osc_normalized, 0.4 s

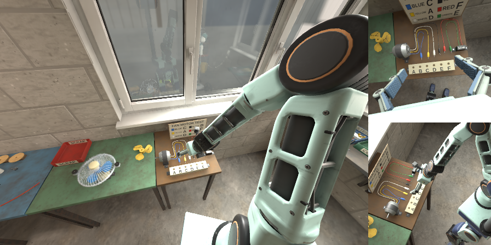R 411 189 962, 38 21 -90, 51 -86 1, 138. Base. Camera 0 151 1582, 72 14 -68, 19 -98 0

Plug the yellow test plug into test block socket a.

[0.043, -0.003, -0.274, -0.004, 0.008, -0.204, -1.00, 0.000, 0.000, 0.000]
